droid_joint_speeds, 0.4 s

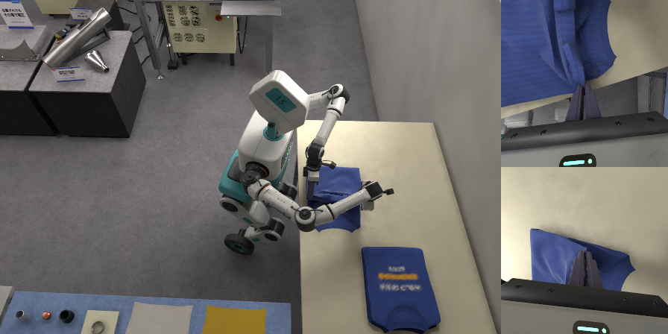R joints 100 26 -87 69 -68 89 -150, 540 -78 893, -7 34 -94, 27 -90 -34, 4. L joints 127 3 -100 108 -65 58 116, 308 -128 891, 10 -28 -95, 25 -92 30, 6. Torso joints 205. Base. Camera 393 -1058 2446, -22 52 -83, 93 36 -2

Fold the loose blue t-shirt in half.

[-0.07, 0.00, -0.02, -0.13, 0.00, 0.05, -0.14, 0.99, -0.07, -0.10, -0.07, -0.05, -0.11, -0.12, 0.04, 0.94, 0.000, 0.000, 0.000, 0.000]
